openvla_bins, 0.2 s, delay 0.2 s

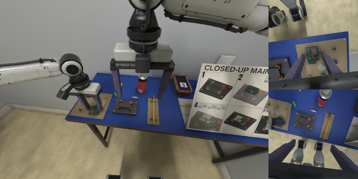R 20 18 331, 0 71 71, 100 3 -2, 128. L -214 99 504, 0 71 71, -99 -9 8, 62. Base. Head 2 45. Camera 1252, 0 -71 -71

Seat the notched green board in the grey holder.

128 128 128 128 128 128 255 128 128 128 128 128 128 123 128 128 128 128 128
